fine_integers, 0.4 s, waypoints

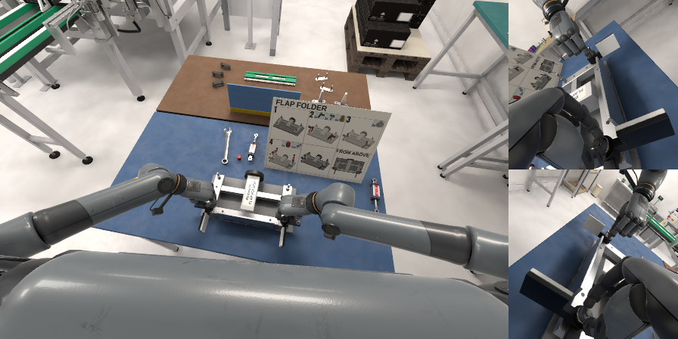R 330 -91 87, 1 5 -100, 16 99 5, 1, tips 13 35 122, 25 60 124, 6 44 65, -13 41 58. L 362 188 87, 2 -5 -100, -13 99 -5, 2, tips 16 -33 123, 25 -60 125, 6 -44 68, -13 -41 61. Base. Head 4 60. Camera 117 4 777, 50 3 -87, 7 -100 0
33042,-9054,8726,2524,31292,791,54,1350,3467,12240,2464,5962,12442,560,4379,6541,-1338,4122,5812,36161,18845,8688,-2064,31204,-724,224,1580,-3316,12310,2466,-5986,12472,560,-4394,6821,-1332,-4123,6068,0,0,0,687,10478

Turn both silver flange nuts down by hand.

32963,-9198,8801,12718,28427,769,0,2147,5663,11343,2286,3600,11327,560,4479,6301,-1334,4201,5730,36227,18517,8681,8069,30428,-840,0,1959,-5182,11659,2315,-3978,11622,560,-4395,6623,-1332,-4123,5891,6,-1,1,693,10475
